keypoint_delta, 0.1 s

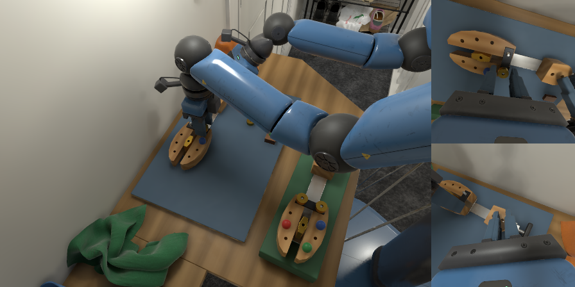R -31 599 613, -70 70 -13, -18 0 98, 13. L -69 605 483, 0 100 0, 38 1 93, 31. Base. Camera 672, -5 82 57, 100 6 0

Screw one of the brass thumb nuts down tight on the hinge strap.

R499503500503503501503503501 L500500500502501506498501495 B500500500
